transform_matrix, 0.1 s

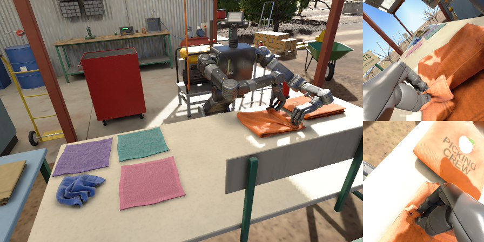R 358 131 846, -1 -42 -91, 0 91 -42, 1, tips 16 33 124, 22 49 125, 4 48 126, -13 47 122, -27 49 109. L 556 131 845, 0 -42 -91, 1 91 -42, 1, tips 15 -37 124, 21 -52 126, 4 -54 125, -13 -48 122, -28 -49 110. Base. Camera 1469 -784 1516, -85 22 -48, 28 96 -6
right matrix: -1.000 0.004 -0.005 0.358 0.006 0.907 -0.421 0.131 0.003 -0.421 -0.907 0.846; gripper: 0.001; thumb: 0.016 0.033 0.124; index: 0.022 0.049 0.125; middle: 0.004 0.048 0.126; ring: -0.013 0.047 0.122; little: -0.027 0.049 0.109
left matrix: -1.000 0.005 -0.004 0.556 0.006 0.909 -0.417 0.131 0.001 -0.417 -0.909 0.845; gripper: 0.001; thumb: 0.015 -0.037 0.124; index: 0.021 -0.052 0.126; middle: 0.004 -0.054 0.125; ring: -0.013 -0.048 0.122; little: -0.028 -0.049 0.110
base: 0.000 0.000 0.000

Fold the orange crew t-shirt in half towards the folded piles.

right matrix: -1.000 0.006 0.001 0.358 0.005 0.905 -0.426 0.133 -0.003 -0.426 -0.905 0.844; gripper: 0.000; thumb: 0.022 0.076 0.101; index: 0.018 0.024 0.112; middle: 0.005 0.034 0.117; ring: -0.013 0.048 0.122
left matrix: -1.000 0.005 -0.005 0.556 0.006 0.904 -0.427 0.131 0.002 -0.427 -0.904 0.843; gripper: 0.000; thumb: 0.022 -0.080 0.098; index: 0.018 -0.025 0.112; middle: 0.005 -0.042 0.119; ring: -0.013 -0.047 0.122
